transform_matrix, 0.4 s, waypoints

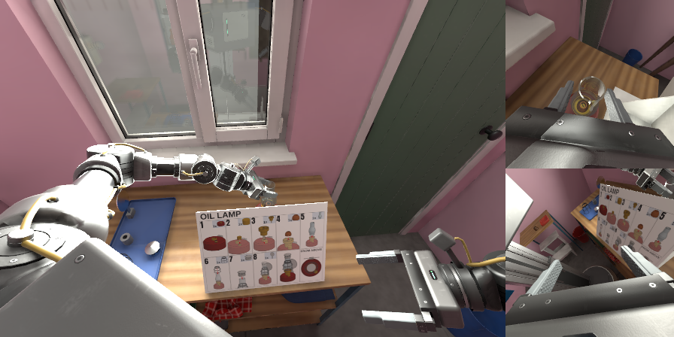R 348 -91 1136, -26 81 -53, 96 15 -24, 110. L 613 232 977, 61 -49 -62, -63 -78 0, 58. Base. Camera 123 40 1574, 64 35 -68, 48 -88 0
right matrix: 0.118 0.959 -0.258 0.348 0.567 0.148 0.811 -0.091 0.815 -0.242 -0.526 1.136; gripper: 0.110
left matrix: 0.481 -0.628 0.612 0.613 -0.392 -0.778 -0.490 0.232 0.784 -0.004 -0.621 0.977; gripper: 0.058
base: 0.000 0.000 0.000

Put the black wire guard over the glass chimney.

right matrix: 0.119 0.959 -0.257 0.348 0.567 0.147 0.810 -0.090 0.815 -0.242 -0.526 1.136
left matrix: 0.497 -0.606 0.621 0.578 -0.376 -0.795 -0.475 0.275 0.782 0.002 -0.623 0.999
